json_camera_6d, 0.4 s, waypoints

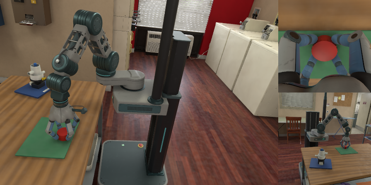R -347 187 900, -11 86 49, -70 28 -65, 53, tips 0 -36 157, 35 0 157, 0 36 157, -37 0 157. Base. Camera 671, 11 -87 -49
{"arm": {"position": [-0.347, 0.187, 0.900], "rotation": [0.705, 0.414, -0.575, -0.701, 0.285, -0.654], "gripper": 0.053, "thumb": [0.000, -0.036, 0.157], "index": [0.035, 0.000, 0.157], "middle": [0.000, 0.036, 0.157], "ring": [-0.037, 0.000, 0.157]}, "base": [0.000, 0.000, 0.000]}

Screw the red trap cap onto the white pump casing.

{"arm": {"position": [-0.353, 0.156, 0.889], "rotation": [0.706, 0.414, -0.575, -0.701, 0.285, -0.654], "gripper": 0.038, "thumb": [0.000, -0.014, 0.147], "index": [0.002, 0.000, 0.141], "middle": [0.000, 0.004, 0.141], "ring": [-0.003, 0.000, 0.141]}, "base": [0.000, 0.000, 0.000]}
